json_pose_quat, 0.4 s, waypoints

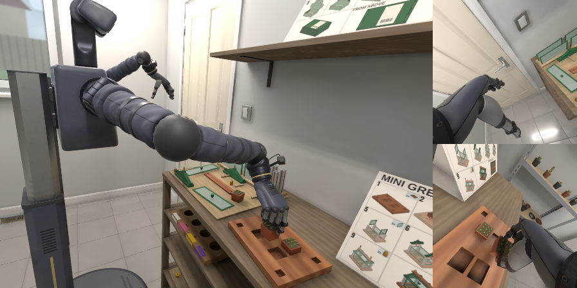R 418 -604 92, 0 0 -100, -15 -99 0, 24, tips 14 20 124, 15 72 125, 6 45 63, -10 42 56, -22 42 51. L 456 259 388, 0 0 -100, -100 0 0, 96, tips 15 12 123, 21 -106 124, 4 -106 125, -13 -107 122, -28 -104 102. Base. Camera -79 -930 484, 60 75 -26, 79 -61 8
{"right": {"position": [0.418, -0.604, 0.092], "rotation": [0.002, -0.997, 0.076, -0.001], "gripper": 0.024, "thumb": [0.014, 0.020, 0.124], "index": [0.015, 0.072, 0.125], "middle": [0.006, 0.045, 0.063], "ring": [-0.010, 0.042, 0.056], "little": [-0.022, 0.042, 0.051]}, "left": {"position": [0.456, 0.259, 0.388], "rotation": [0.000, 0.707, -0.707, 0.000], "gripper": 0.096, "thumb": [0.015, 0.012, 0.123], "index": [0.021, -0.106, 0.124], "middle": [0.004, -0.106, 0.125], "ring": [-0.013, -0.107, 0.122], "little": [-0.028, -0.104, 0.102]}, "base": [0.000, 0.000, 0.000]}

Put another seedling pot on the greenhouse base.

{"right": {"position": [0.413, -0.637, 0.069], "rotation": [0.001, -0.993, 0.118, 0.000], "gripper": 0.009, "thumb": [0.015, 0.035, 0.121], "index": [0.016, 0.058, 0.122], "ring": [-0.011, 0.042, 0.057], "little": [-0.021, 0.042, 0.051]}, "base": [0.000, 0.000, -0.001]}
